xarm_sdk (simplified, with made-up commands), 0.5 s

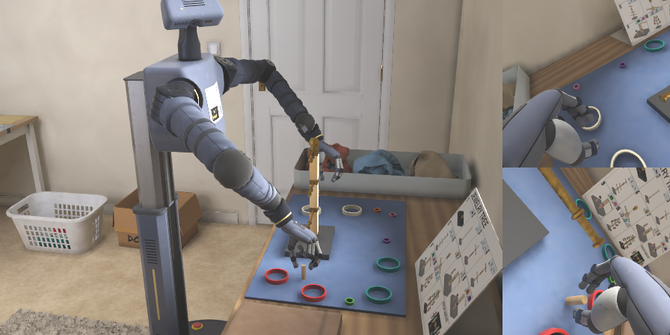R 434 -215 56, 2 -24 -97, 100 8 0, 28, tips 15 25 124, 23 68 126, 6 68 125, -10 40 67, -21 39 60. L 450 266 140, -3 -30 -95, -99 10 0, 26, tips 15 -26 124, 24 -67 126, 6 -68 125, -10 -40 66, -22 -39 60. Base. Camera 655 -1616 892, -24 91 -35, 97 24 -4
right.set_servo_cartesian([434.1, -214.9, 56.3, -179.8, 13.9, 94.9])
right.set_gripper_position(247)
right.move_thumb(14.9, 25.3, 124.5)
right.move_index(23.4, 68.1, 125.6)
right.move_middle(6.3, 68.4, 125.0)
right.move_ring(-9.9, 40.3, 66.5)
right.move_little(-21.4, 39.0, 59.9)
left.set_servo_cartesian([450.2, 265.7, 140.3, -179.8, -17.3, -95.9])
left.set_gripper_position(231)
left.move_thumb(15.1, -26.4, 124.1)
left.move_index(23.6, -67.4, 125.5)
left.move_middle(6.1, -67.5, 124.9)
left.move_ring(-9.8, -40.1, 65.8)
left.move_little(-21.6, -38.7, 59.9)
base.move(0.0, 0.0, 0.0)

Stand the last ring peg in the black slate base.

right.set_servo_cartesian([433.7, -217.0, 45.4, -179.7, 14.0, 95.0])
right.set_gripper_position(169)
right.move_thumb(14.9, 30.8, 124.5)
right.move_index(23.4, 62.6, 125.6)
right.move_middle(6.3, 64.4, 125.0)
right.move_ring(-9.9, 40.3, 66.7)
right.move_little(-20.9, 39.8, 59.5)
left.set_servo_cartesian([450.2, 265.9, 140.1, -179.8, -17.3, -95.9])
left.set_gripper_position(233)
left.move_thumb(15.2, -25.7, 124.1)
left.move_index(23.5, -68.1, 125.5)
left.move_middle(6.1, -68.0, 124.9)
left.move_ring(-9.8, -40.1, 65.7)
left.move_little(-21.4, -38.6, 60.0)
